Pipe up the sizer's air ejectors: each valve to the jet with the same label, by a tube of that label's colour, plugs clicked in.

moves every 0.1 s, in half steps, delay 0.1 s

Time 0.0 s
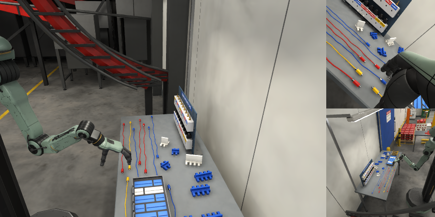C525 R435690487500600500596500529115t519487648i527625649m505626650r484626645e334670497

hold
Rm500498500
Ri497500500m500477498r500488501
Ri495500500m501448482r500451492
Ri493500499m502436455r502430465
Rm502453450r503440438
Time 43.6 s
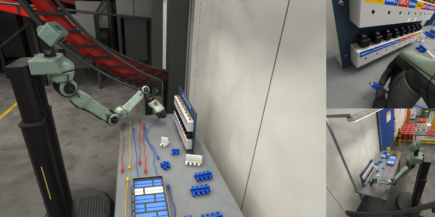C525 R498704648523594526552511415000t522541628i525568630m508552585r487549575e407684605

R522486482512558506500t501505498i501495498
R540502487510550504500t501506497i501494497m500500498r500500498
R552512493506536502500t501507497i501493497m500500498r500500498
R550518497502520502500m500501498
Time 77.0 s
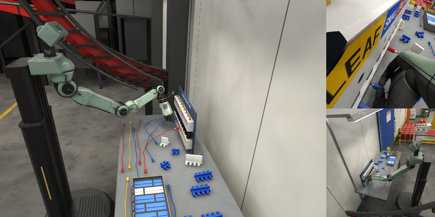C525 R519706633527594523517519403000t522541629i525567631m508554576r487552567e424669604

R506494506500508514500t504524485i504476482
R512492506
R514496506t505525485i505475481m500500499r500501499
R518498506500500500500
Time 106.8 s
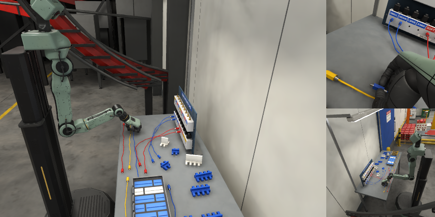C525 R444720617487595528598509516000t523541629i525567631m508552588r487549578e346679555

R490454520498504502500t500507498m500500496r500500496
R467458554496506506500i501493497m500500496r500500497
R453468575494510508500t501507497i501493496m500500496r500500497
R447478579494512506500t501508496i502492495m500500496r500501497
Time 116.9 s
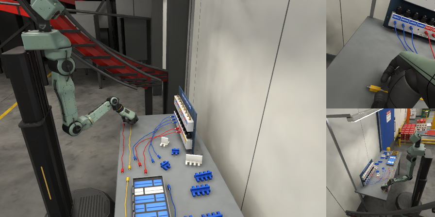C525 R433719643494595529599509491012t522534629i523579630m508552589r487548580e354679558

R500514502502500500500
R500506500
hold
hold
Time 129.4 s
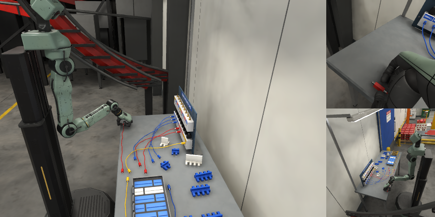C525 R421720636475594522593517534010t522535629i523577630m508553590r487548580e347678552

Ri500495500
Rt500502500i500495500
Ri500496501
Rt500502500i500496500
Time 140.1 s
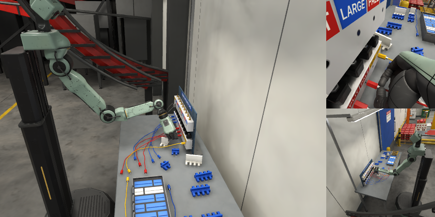C525 R524707574541588523513519403000t521545629i525565631m508552581r487549573e410662572

R518492506
R520494508t503512494i503487493m500501499
R522494508
R524492508
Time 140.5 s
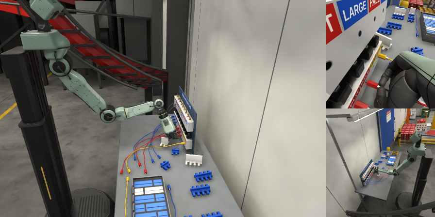C525 R524707574540589523513519403000t521546629i525566631m508553581r487550572e410661572

R524492508t503513493i503485491m500500499r500500499
hold
hold
R522494506t503515492i503484490m500500498r500501499
R520494506
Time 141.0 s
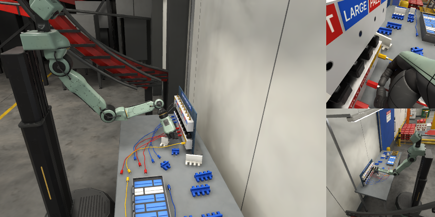C525 R524707574540589523512519403000t521546629i525566632m508553580r487550571e411661572

Rt503516491i503483489r500501498
R524492508
R526492508i504482488m500500499
R528492510t504517490i504481488
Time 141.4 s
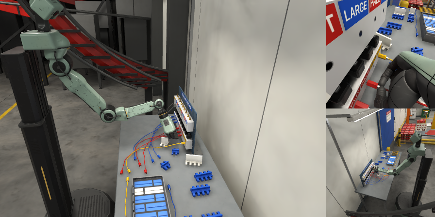C525 R524707574540589523512519403000t521546628i525566632m508553578r487552569e411661572

R528492510
hold
Rt504517490m500501499r499500499
hold
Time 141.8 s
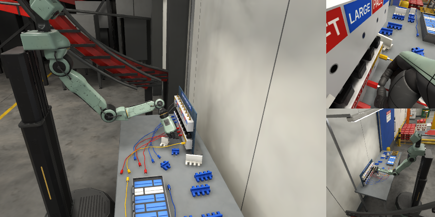C525 R525706574540589523512519403000t521546628i525566632m508553577r487552569e411661572

R520494508
R514498506
R508504502
hold
R512504504
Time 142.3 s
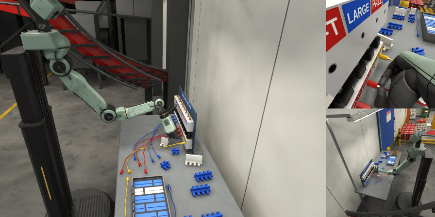C525 R525706574541588523513519403000t521546628i525566632m508554576r486551568e411661572

R514504506
R516504506
hold
R516504506
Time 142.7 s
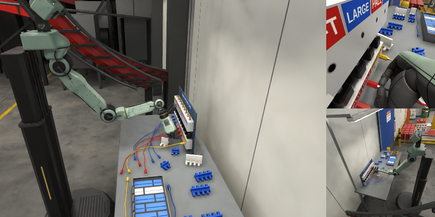C525 R525707574541588523513519403000t521546628i525566632m508554576r486551568e411661572

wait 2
R510502504t504515492i504483489
R506502502t502504496i501495494m500500502r501498505
R502502500t501492501i499509498m500499507r501497508
R498498500t501487501i498513499m500499508r500499507
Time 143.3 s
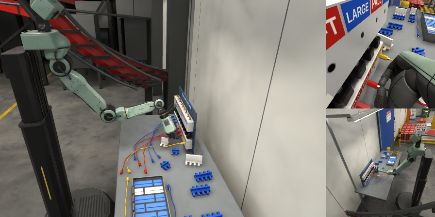C525 R525707574541588523513519403000t521546628i525566631m508554577r486551569e410661572

R494486500t501486502i498515501r500499507
R490476498t500492501i499507501r500499505
R482462496t500498500m500499506
R470452496i500499500
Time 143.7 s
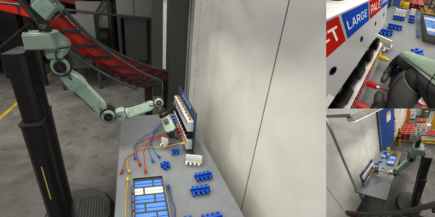C525 R524704574541588523514519403015t522533629i523580631m508553584r486548578e410662572

R456448493
R446448493
R450458493
R464474495
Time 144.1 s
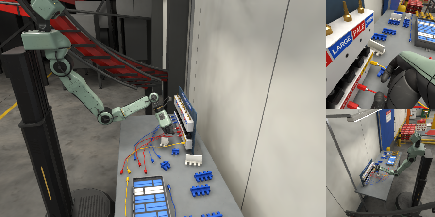C525 R514691573541588523514519403014t522533629i523580631m508552590r487548580e402666571

R482488498
hold
hold
R500500500i503495502
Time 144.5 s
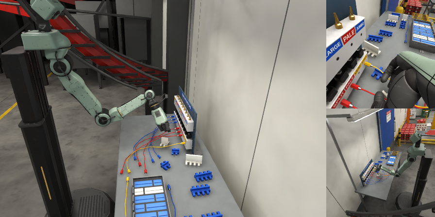C525 R510689572541588523514519403014t522533629i523580631m508552590r487548580e401667570

hold
Ri502500503
Ri502500503
Ri502511504
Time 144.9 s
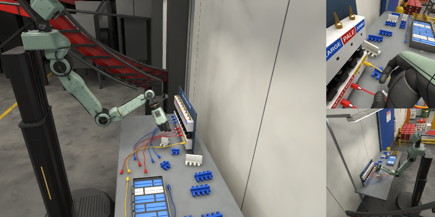C525 R510689572541588523514519403012t522533629i526576633m508552590r487548580e401667570

Ri502511504
Ri501511503
Ri500511503
Ri500512502
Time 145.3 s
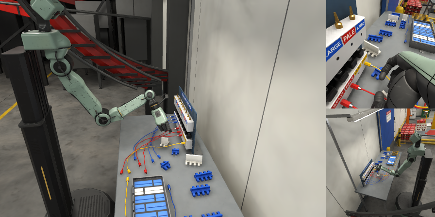C525 R510689572541588523514519403017t522533629i528588638m508552590r487548580e401667570

Ri500512502
Ri501512501
Ri501512500
R500500496i501511500
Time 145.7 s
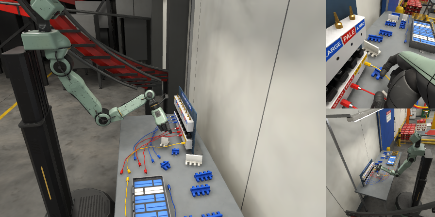C525 R510689572541588523514519403026t522533629i528604641m508552590r487548580e401667570

R502500482496492506500
R505500462492482516500i500505501
R507498434488470526500i500504501
R505496412484460532500
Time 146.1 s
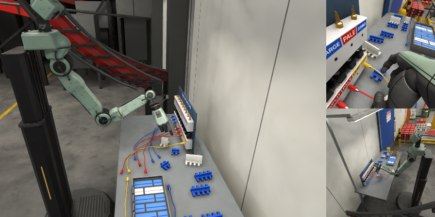C525 R510689568534591523519517403031t522533629i529613641m508552590r487548580e403666569

R499492400484456534500i500504501
R493490398486456534500i500504501
R491488398488454534500i500504501
R487492396490452532500i500504501
